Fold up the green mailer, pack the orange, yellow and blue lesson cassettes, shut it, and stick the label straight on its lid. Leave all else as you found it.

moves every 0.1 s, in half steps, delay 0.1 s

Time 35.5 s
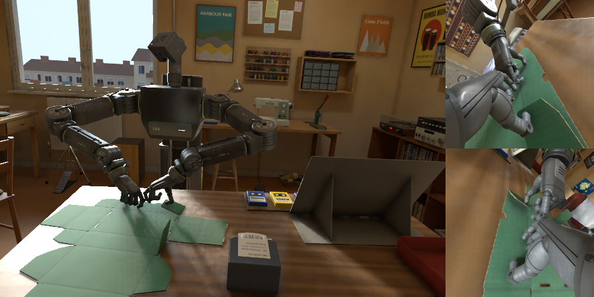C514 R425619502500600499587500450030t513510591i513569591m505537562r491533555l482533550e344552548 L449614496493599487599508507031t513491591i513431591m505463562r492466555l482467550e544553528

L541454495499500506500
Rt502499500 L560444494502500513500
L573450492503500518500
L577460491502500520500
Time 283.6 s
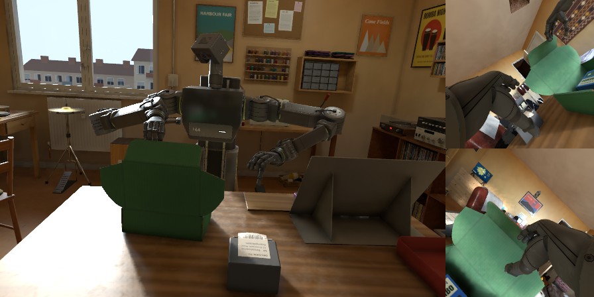C514 R455555474508584447511446417052t513507604i517572605m503571605r489572602l477573592e382554556 L530577482455567441541574553081t513511603i517411604m503410605r489410602l476412586e616540564

R529464447546512506500t500506500i500496500m500499500l500498500e583408414
R529466445546512506500t500514499i500493500m500497500e589402422 Le499494491
R530470442545512507500t501522497i500489499m500495499e598402430
R524484441537508508500t500497500i500501500m501500500e594416443
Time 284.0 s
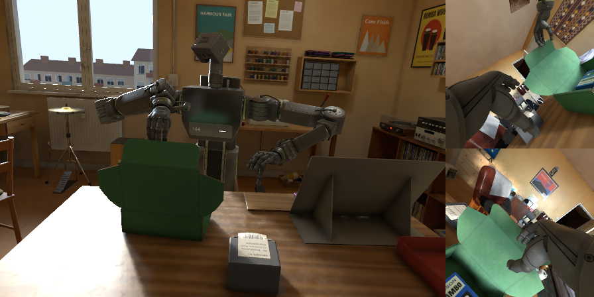C514 R460549465501596471507471404038t513516604i517566605m503568605r489569602l477571592e393540543 L530577483455567441541574553081t513511603i517411604m503410605r489410602l476412586e616540564

R513506442525506504500m500502501e579438459
R502522454514504502500e554460476
R495522472m500503500
Rm500502500
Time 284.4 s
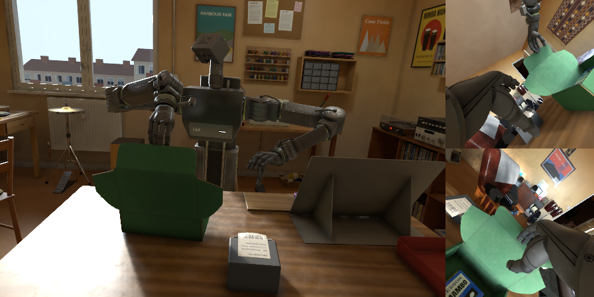C514 R462550456498599487504487401045t513511604i518568605m503569606r489569602l477571592e405527536 L530577483455567441541574553081t513511603i517411604m503410605r489410602l476412586e616540564

hold
hold
hold
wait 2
R500514510499500498500m499500500e509496496
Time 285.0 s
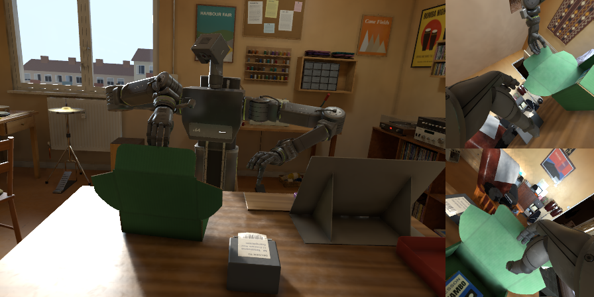C514 R462551455498599486504486401047t513510604i518569605m503570605r489569602l477571592e405527536 L530577483455567441541574553081t513511603i517411604m503410605r489410602l476412586e616540564

R499526516e503490500
R500532517m500499500
R499532516t500501500r500499500l500499500
R499530513t500506500i500497500m501498500
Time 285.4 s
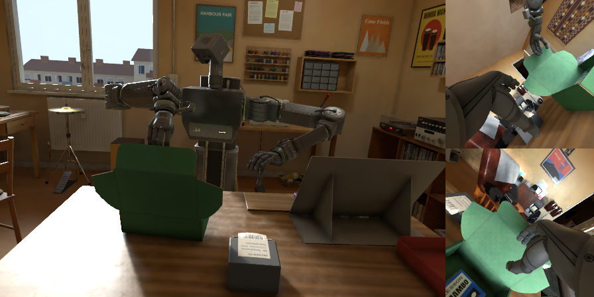C514 R462554457498599486504486401046t513510604i518569605m503569605r489569602l477571592e403526537 L530577483455567441541574553081t513511603i517411604m503410605r489410602l476412586e616540564

R498532511t500502500m500497500r500498500l500498500
R497532507t500505500m500498500r500498500
R498534504t500510499i500495499m500496499r500496500l500496500
R497534502t501517497i500491499m500495499
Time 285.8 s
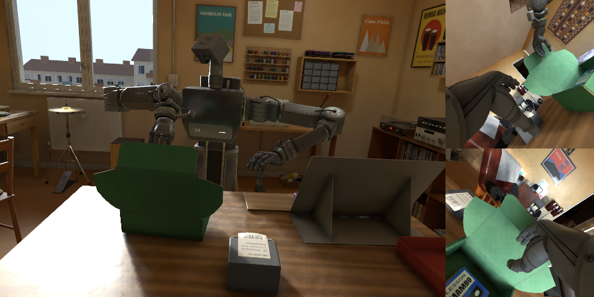C514 R462560458498599486504486401037t513516604i518565605m503565605r490566602l477568592e402529537 L530577483455567441541574553081t513511603i517411604m503410605r489410602l476412586e616540564

R496534501t501515497i500491499m500495499r500495500l500495500
R496528498t501514496i500491499m500494499
R496526498t500505499i500495499m500495500r500495500l499495500
R495522496t500506499i500494499m500495500
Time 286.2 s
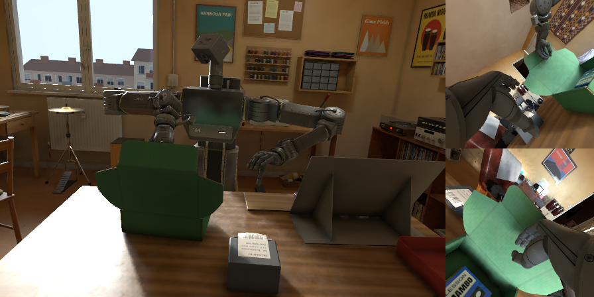C514 R462565457498599486504486401011t514533601i517554604m503558604r490561602l477563592e402532537 L530577483455567441541574553081t513511603i517411604m503410605r489410602l476412586e616540564

R495518496t500501501i500497500r500496500l500495500
R496512498t500504499i500496499m500496499l500497500
R497508502t499488504i500505502m500500501r500498500
R498506504t499488503m500501501
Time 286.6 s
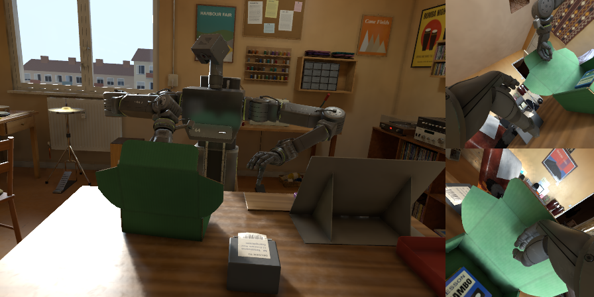C514 R462567456498599486504486401006t514534602i517551604m503554604r490557602l477558592e402533537 L530577483455567441541574553081t513511603i517411604m503410605r489410602l476412586e616540564

Rt499486503i500507502m500505501r500502500l500502500
R498500504t500492501i500505501m500506501r500503500l500503500
R500496503t500497500i500502500m500504500r500502500l500502500
R499488506t500495500i500505500m500507500r500505500l500505500
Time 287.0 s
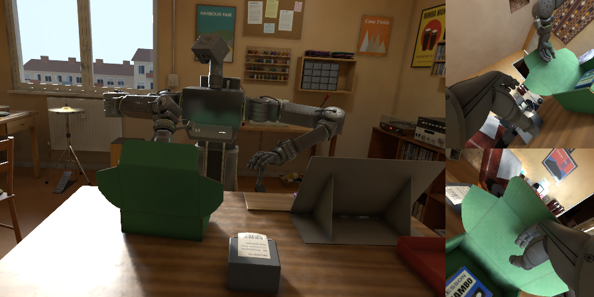C514 R462568456498599486504486401026t513520605i518559606m503559605r490559602l477561592e402533537 L530577483455567441541574553081t513511603i517411604m503410605r489410602l476412586e616540564

R501484509t500498500i500501500m500504500r500501500l500501500
R501476512t500493500i500506500m500508500r500506500l500506500
R501472512t500497500i500502500m500504500r500502500l500502500
R499464508t500493500i500506500m500509500r500506500l500506500
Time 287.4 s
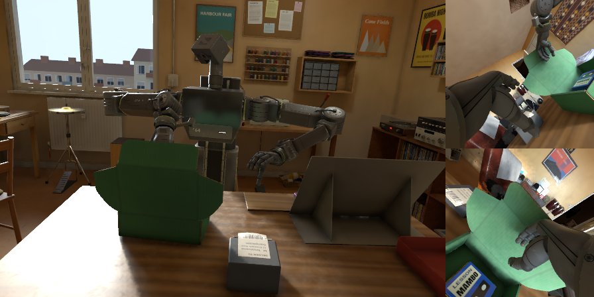C514 R462564458498599486504486401036t513515604i518563606m503566605r490564602l477566592e402531537 L530577483455567441541574553081t513511603i517411604m503410605r489410602l476412586e616540564

R499458506t500498500i500502500m500504500r500502500l500502500e520476490
R498448501t500494500i500506499m500508499r500506500l500505500e523468491
R498438494t500498500i500502499m500504499r500502500l500502500e529458489
R496424488t500494500i500506500m500508499r500506500l500506500e534444493
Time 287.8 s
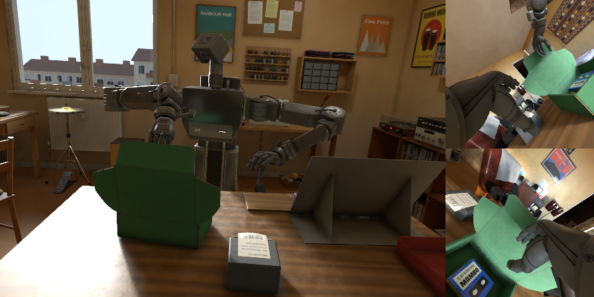C514 R462557458498599486504486401045t513511604i518567605m503571605r490568602l477570592e402528537 L530577483455567441541574553081t513511603i517411604m503410605r489410602l476412586e616540564

R497416482i500505500e541436493
R496436488t500496500r500504500e537448493
hold
Rm500500501
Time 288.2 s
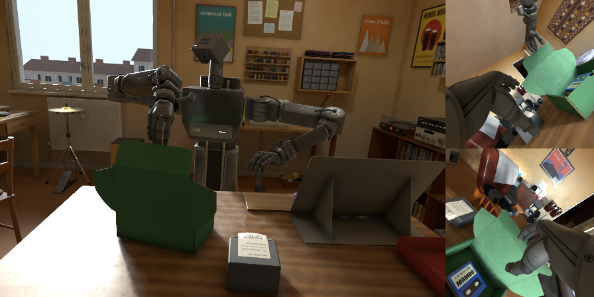C514 R462545455498599486504486401056t512507604i518573605m504577604r489573602l477575592e405519538 L530577483455567441541574553081t513511603i517411604m503410605r489410602l476412586e616540564

Rm500499501
Rm499498501
R500502503m499498500
Rm499498500
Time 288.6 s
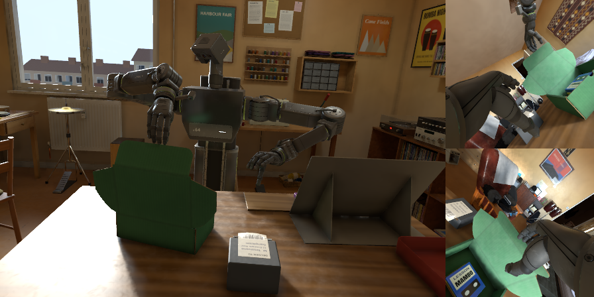C514 R462544455498599486504486401055t512506604i518573605m503575605r489573602l477575592e406517538 L530577483455567441541574553081t513511603i517411604m503410605r489410602l476412586e616540564

Rm500498500
Rt500499500i500501500m500500501r500502500l500501500
R499488513t500493500i500507500m500507500r500507500l500506498
R503470525t500487500i500512500m500515500r500511500l500507497e513478501 L495498503t500498501i500503501m500501500r500501500l500501500
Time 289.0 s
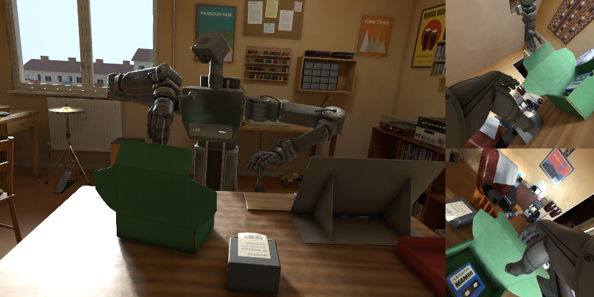C514 R462544455498599486504486401057t512505605i518575605m503575606r489575602l477576591e406517538 L530577483455567441541574553081t513511603i517411604m503410605r489410602l476412586e616540564

R500452549t500485499i500512500m501519499r500512500l500510496e502454513 L475500503508498497500t500492501i500510501m500507500r500507500l500505503
R497444571m501512499e489434530 L444502503516492491500t500487501i500515501m500512500r500512500l500508504
R483450593i500505499m500503500r500506500e473422549 L413506506527488486500t500488500i500513500m500512500r500512500
R469460605r500504500l499505497e463424561 L396510506533484481500t500489500i500504500m500512500r500512500l500507503
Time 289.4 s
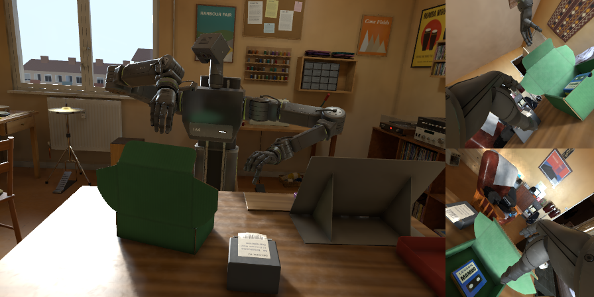C514 R463537462498599485504485401081t512491604i518587605m504592605r489587603l477583588e403511541 L526577482457571443541571557067t513501605i517423605m503419605r489419602l476418589e615539561

R460470609e458432569 L390514507538484478500t500495500i500504500m500505500r500505500l500508502
R459476608e460446568 L390516507538484478500t500496500m500505500r500505500
R464480597e465464557 L390516507538484478500t500495500m501500500
R470484583e474472546 L391516506538484478500t500499500i500501500m500501500r500501500
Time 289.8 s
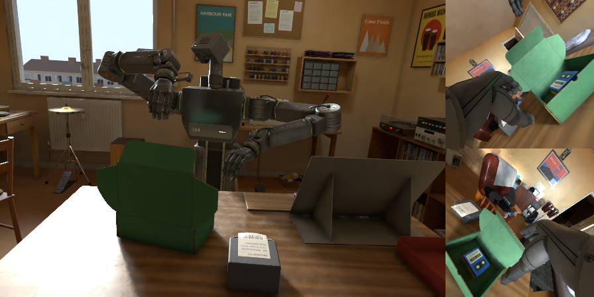C514 R456531481499599485504485401081t512490603i518589604m503590605r489590602l477585587e392498557 L506580483472587459542549576052t513492604i517429605m503428605r489428602l477427592e598532535

R479490557e488480528 L390514505538482478500m500501500r500501500e371458403
R486496532 L390514505539482479500t500501500m500502500e366462419
L390514505538482480500
L390516505538484480500
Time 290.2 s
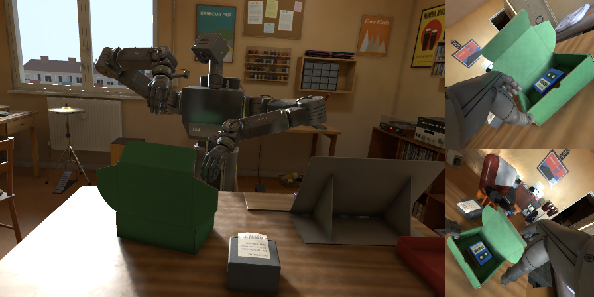C514 R454530488499599485504485401081t512490603i518589604m503590605r489590602l477585587e389496562 L491582484485596475539529588051t513492604i517429605m503429605r489429602l477427591e581526523

L392526503536484482500
L396544503534484483500
L417570500527488486500e392530476
L446590497516494491500e425546485
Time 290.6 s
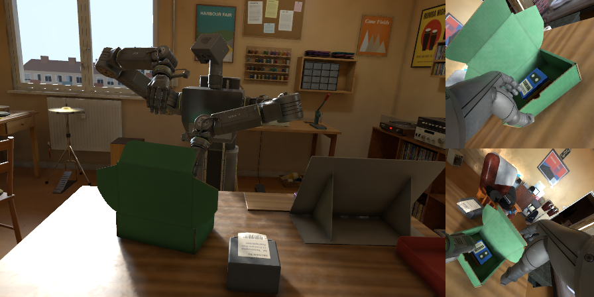C514 R454530488498599486504486401081t512490603i518589604m503590605r489590602l477585587e389496562 L474588485497600495532506595050t513492604i517429605m503429605r489429602l477427591e557524515

L474594494e464552491
L491586494e487552495
L500562503
L505536514
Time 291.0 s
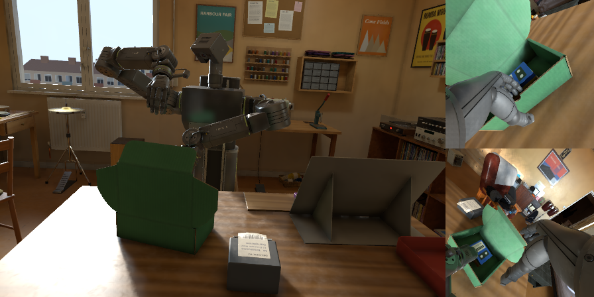C514 R454530488498599486504486401081t512490603i518589604m503590605r489590602l477585587e389495562 L469602484500600500530500595050t513492604i517429605m503429605r489429602l477427591e546531513

L505514524500498500500
L503504532500496500500
L499500540500496500500
L496500547500494500500
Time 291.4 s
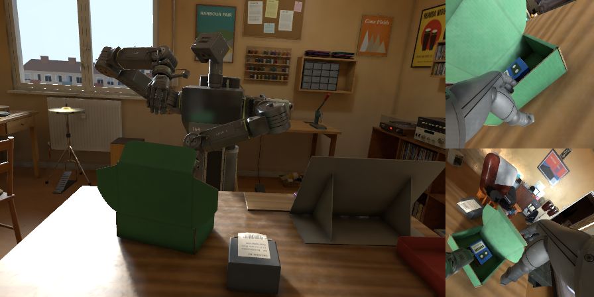C514 R454530488499599486504486401081t512490603i518589604m503590605r489590602l477585587e389495562 L469605487500600500529500596051t513492604i517429605m503429605r489429602l477427591e546533512

L497502554500494500500
L496502557500494500500e493490500
L496502557500494500500i500501500e481476501
L495500555499494498500e481474501
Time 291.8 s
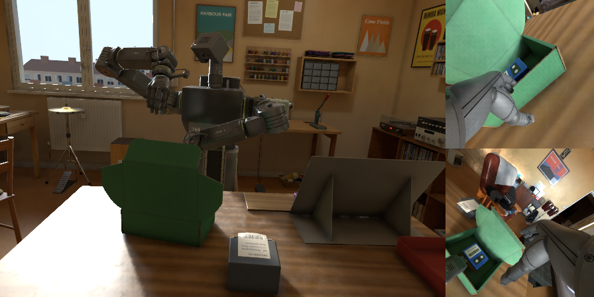C514 R454530488498599486504486401081t512490603i518589604m503590605r489590602l477585587e389495562 L469605495500600500526500597051t513492604i517429605m503429605r489429602l477427591e545534512

R498500504 L496502552500494497500e486484500
L497502544m500501500
L498500531500496500500i501502500
L498502518500498500500
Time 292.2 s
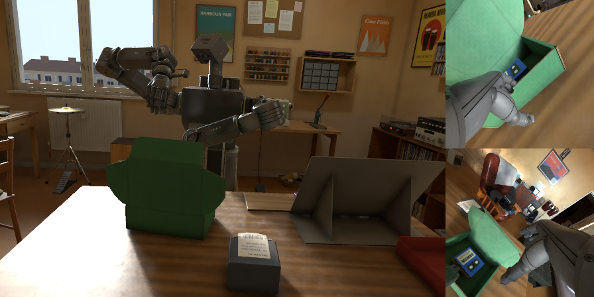C514 R454529488499599486504486401081t512490603i518589604m503590605r489590602l477585587e389496562 L469605504500600500523500597051t513492604i518429605m503429605r489429602l477427591e541530513

hold
L498502504
Li500502500
hold
Li499502500
hold
L500502503
L500504503
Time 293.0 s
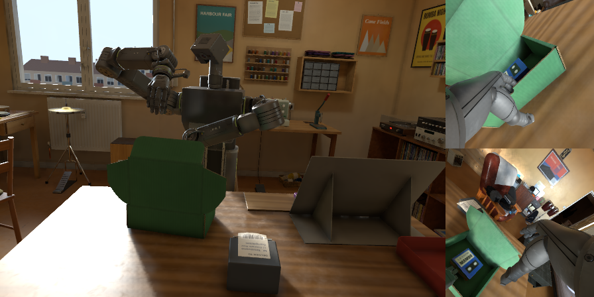C514 R454530488499599486504486401081t512490603i518589604m503590605r489590602l477585587e389496562 L469605504500600500522500597050t513492604i517429605m503429605r489429602l477427591e540531513

hold
hold
hold
R507504483t500508501i500496501m500496500r500496500l500496502
R518504460500502500500t500513501i500491501m500490500r500490500l500491504
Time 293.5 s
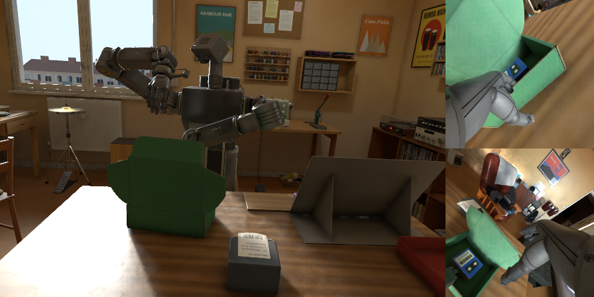C514 R454530488499599486504486401081t512491604i518588605m503589605r489589603l477584588e389496562 L469605504500600500522500597050t513492604i517429605m503429605r489429602l477427591e541531513

R531506436500504500500t500515501i500488501m500488500r500489500l500488504
R537508422500506500500t500512500i500488500m500489500r500489499
R539510413500506500500t500505500i500489500m500488500r500489500l499495500e583502431
R537512410497506500500t500505500i500496500m500495500r500495500l499499499
